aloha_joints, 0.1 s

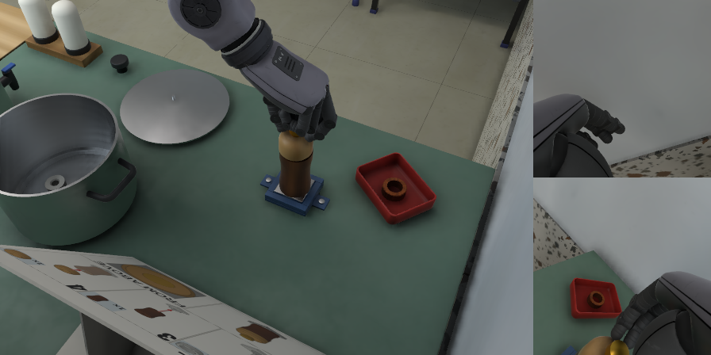R joints -19 8 103 2 -48 9, 371 -321 155, 0 0 -100, 100 -9 0, 25, tips 15 27 124, 22 66 125, 5 67 125, -11 41 64, -27 38 58. L joints 35 -17 46 157 46 -164, 637 -18 204, 0 0 -100, -100 0 0, 96, tips 15 12 123, 26 -105 124, 5 -106 125, -16 -106 122, -40 -102 103. Torso joints 693. Base. Camera 411 -810 644, -11 62 -78, 99 15 -2
[0.603, -0.290, 0.804, 2.733, 0.803, -2.861, 1.00, 0.015, 0.012, 0.123, 0.026, -0.105, 0.124, 0.005, -0.106, 0.125, -0.016, -0.106, 0.122, -0.040, -0.102, 0.103, -0.327, 0.137, 1.805, 0.031, -0.841, 0.158, 0.26, 0.015, 0.027, 0.124, 0.022, 0.066, 0.125, 0.005, 0.067, 0.125, -0.011, 0.041, 0.064, -0.027, 0.038, 0.058, 0.693, 0.000, 0.000, 0.000]

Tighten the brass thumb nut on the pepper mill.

[0.602, -0.290, 0.806, 2.733, 0.804, -2.862, 1.00, 0.015, 0.012, 0.123, 0.026, -0.105, 0.124, 0.005, -0.106, 0.125, -0.016, -0.106, 0.122, -0.040, -0.102, 0.103, -0.331, 0.175, 1.818, 0.140, -0.841, 0.063, 0.26, 0.015, 0.027, 0.124, 0.022, 0.067, 0.125, 0.005, 0.067, 0.126, -0.011, 0.041, 0.065, -0.027, 0.038, 0.059, 0.693, 0.000, 0.000, 0.000]
